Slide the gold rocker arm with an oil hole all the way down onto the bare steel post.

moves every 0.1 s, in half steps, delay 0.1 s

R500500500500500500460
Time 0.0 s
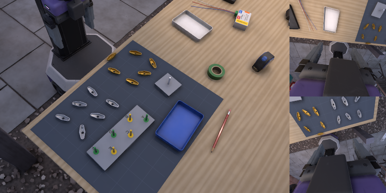C560 R461620363500600500432500427094e385574398 L543606434500600500432500426094e500569503

R505508506503510500460
R510520517507526500460
R521540533512550501480
R533560549519572501500
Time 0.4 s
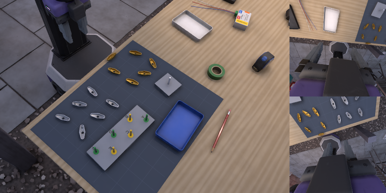C560 R462622365500600503425502434034e386573398 L543606434500600500432500426094e500569503

R542582564523588502500e525494506
R550598574526596502500e528498503
R552610578526600502500e527502500
R554616578526600502500
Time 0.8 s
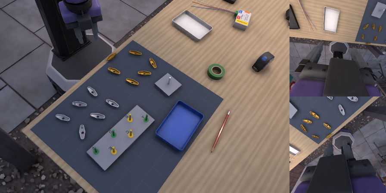C560 R470636375503599515403506477034e391572399 L543606434500600500432500426094e500569503

R552622574526600502500
R550626570524600501500
R545624561524596501500
R535618546523590499500e530514493
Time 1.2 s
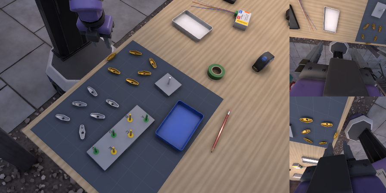C560 R478655386512596524405504530034e397573400 L543606434500600500432500426094e500569503

R525600531518574499500e523516489
R514578518513554500500e517516488
R508550509508532499500
hold
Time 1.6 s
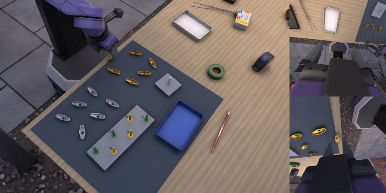C560 R481669390520594527421500561034e400575398 L543606434500600500432500426094e500569503

R502512501501508498500
hold
hold
hold
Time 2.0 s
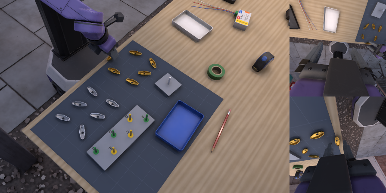C560 R481670390522594526423500564034e401575398 L543606434500600500432500426094e500569503

hold
R502510501
R502518501
R500524503
R502522501
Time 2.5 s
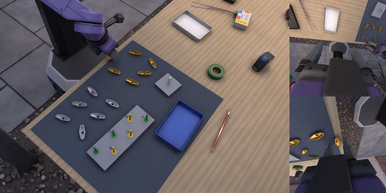C560 R481672390522594526423500563034e401576397 L543606434500600500432500426094e500569503

R508514496
R516506489
R517502488
R515500486
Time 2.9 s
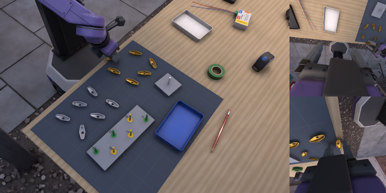C560 R483674389522594526423500563034e403578397 L543606434500600500432500426094e500569503

R512500491
R509500492
R499500502
R490500507
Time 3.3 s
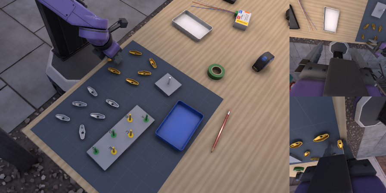C560 R484674388522594526423500563034e405578397 L543606434500600500432500426094e500569503

R487500510
hold
hold
hold
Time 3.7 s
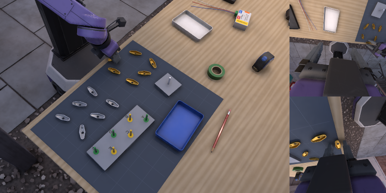C560 R483674389522594526423500563034e403577397 L543606434500600500432500426094e500569503

hold
R500500500500500500466
hold
hold
hold
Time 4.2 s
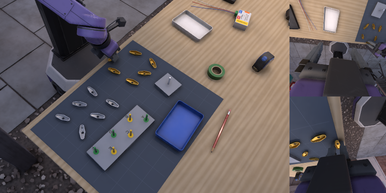C560 R483674389522594526423500563017e403577397 L543606434500600500432500426094e500569503

R500496500
R500482500500508500500
R504464498501518498500
R512436494501530498500
R524414488501540498500e485462534
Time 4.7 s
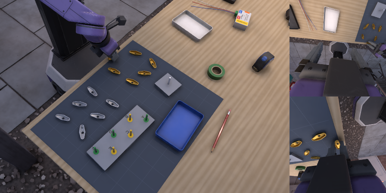C560 R483670389524594525427500569017e402575399 L543606434500600500432500426094e500569503

R549410474501546498500
R575420459501550498500
R598446448501552498500
R612470439500552497500
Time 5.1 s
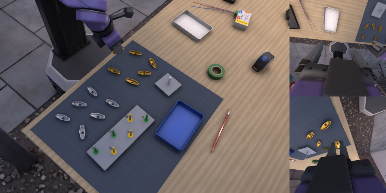C560 R492657384530594519447500585017e406571404 L543606434500600500432500426094e500569503

R619486437500552497500
R623494435499552494500
R623498435499552494500
R622502433499552494500
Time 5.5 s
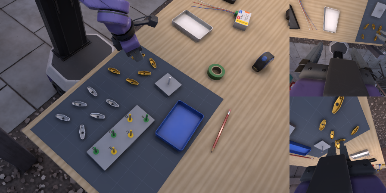C560 R511655374535593510473500596017e421577406 L543606434500600500432500426094e500569503

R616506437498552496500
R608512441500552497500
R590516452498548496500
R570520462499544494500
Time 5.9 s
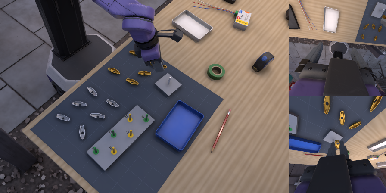C560 R528657364537593500500500600017e437592408 L543606434500600500432500426094e499569503

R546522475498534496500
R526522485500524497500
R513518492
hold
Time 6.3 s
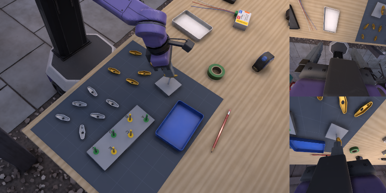C560 R534660361538592494515500599000e442600409 L543606434500600500432500426094e500569503

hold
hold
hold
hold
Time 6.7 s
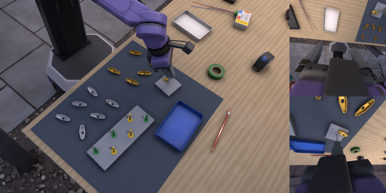C560 R534661361538592494516500599000e442600409 L543606434500600500432500426094e500569503

R499496502497498500540
R497486508489484502540
R495474514476466502540
R492470521456438505527
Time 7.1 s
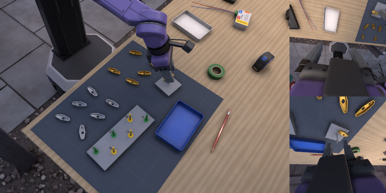C560 R534659362538592492510504599047e442597410 L543606434500600500432500426094e500569503

R492468524437416508500
R491476526425398514500
R493482527417392521500
R494492525415390527500
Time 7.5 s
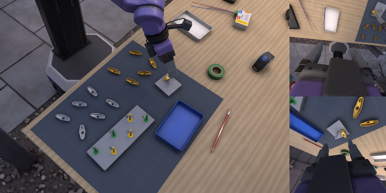C560 R532655366540589478463537585064e439586416 L543606434500600500432500426094e500569503

R495498524413392533500
R496504522414394538500e498468543
R497510518413396543500
R499516514414398548500
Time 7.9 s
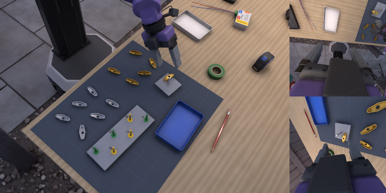C560 R532655369541583462420553527064e438580423 L543606434500600500432500426094e500569503

R502522511413402553500
R505530506417408555500e523506537
R508534503421416556500e520514520
R511538496435434547500e518524499
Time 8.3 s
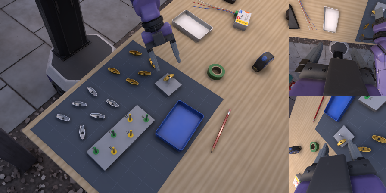C560 R532659370542574447410525463064e441580429 L543606434500600500432500426094e500569503

R513542490451452536500e520530490
R515546484470472520500e518538479
R517546480484486511500e515540469
R514540481e512538467
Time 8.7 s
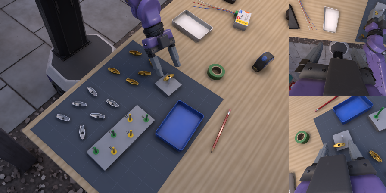C560 R534666368543568441419501442064e444585427 L543606434500600500432500426094e500569503

R510530483e507530470
R506518489
hold
R501502498
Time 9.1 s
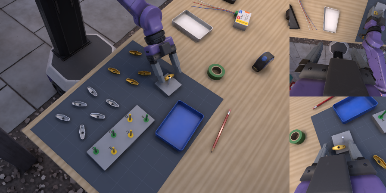C560 R536670366543568441419500441064e445589423 L543606434500600500432500426094e500569503

hold
hold
R500500500500500500479
hold
hold
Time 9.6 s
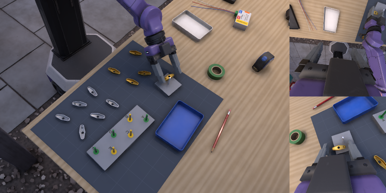C560 R536670366543568441419500442047e445589423 L543606434500600500432500426094e500569503

R500500500500500500494
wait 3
R498492503
R492484507503500500500
R482472517512502501500
R469464525526506505500
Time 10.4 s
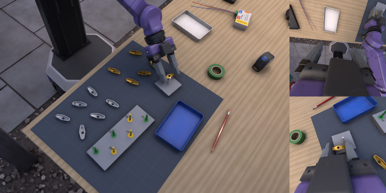C560 R535669367543568441419500442047e443587423 L543606434500600500432500426094e500569503

R456462529548512509500
R445466531568518513500
R433474533582522516500
R426480532587526520500
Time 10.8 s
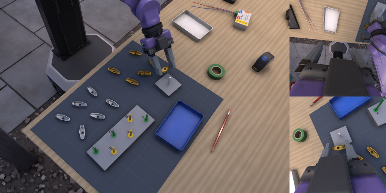C560 R529664371536582456415510449047e433583411 L543606434500600500432500426094e500569503

R420490530589526524500
R417498531589528528500e462548430
R416508530586528532500e479560437
R416518530585530536500e491568448
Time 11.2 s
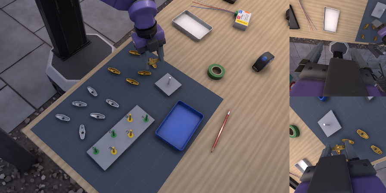C560 R517662375521597494407519469047e426589400 L543606434500600500432500426094e500569503

R418528526580528540500e503576460
R424536526573526539500
R433548523559522534500
R443554520545516526500
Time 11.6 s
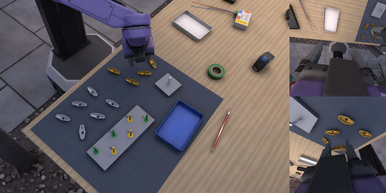C560 R505666380505594532401508490047e426600394 L543606434500600500432500426094e500569503

R460548513
R477536508514504508500
hold
R498510503
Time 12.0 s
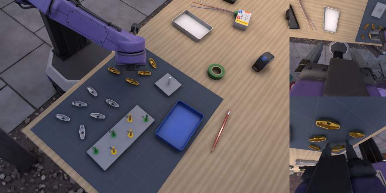C560 R498673381499588547400501496047e426605392 L543606434500600500432500426094e500569503

hold
hold
hold
hold
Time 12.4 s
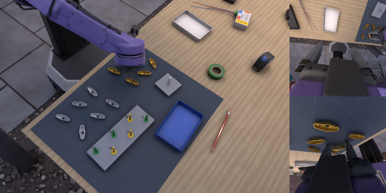C560 R498674382498588547400500496047e426605392 L543606434500600500432500426094e500569503

R500500500500500500517
hold
hold
hold
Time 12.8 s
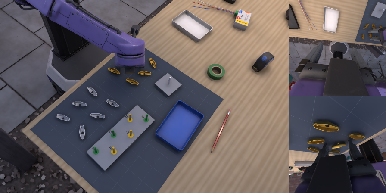C560 R498674382498588547400500496064e426605392 L543606434500600500432500426094e500569503

hold
hold
R500490500
R500478500498498499500
R500468500494488491500
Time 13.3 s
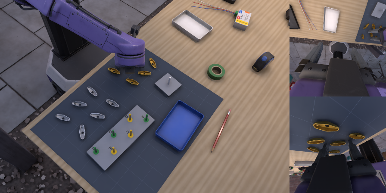C560 R498673382498588547400500496064e426604392 L543606434500600500432500426094e500569503

R500462500488472479470
R500466497477446461500
R501472496467424448500e436454482
R501480496457406441500e427460478
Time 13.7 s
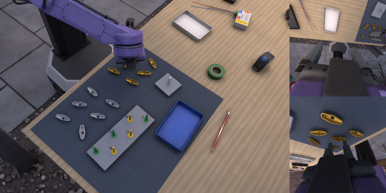C560 R498668381503592538405515474034e421598391 L543606434500600500432500426094e500569503

R502486494451398441500e422470477
R502494494446394445500
R504500495443394450500
R504508495439396458500
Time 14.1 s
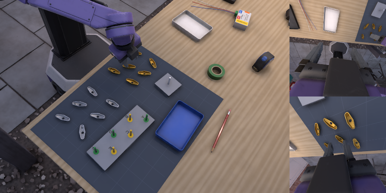C560 R499667380517597518440524424034e409594388 L543606434500600500432500426094e500569503

R502512497442402464500e448502483
R502518497449420475500
R501524498462440481500
R501528498476464489500
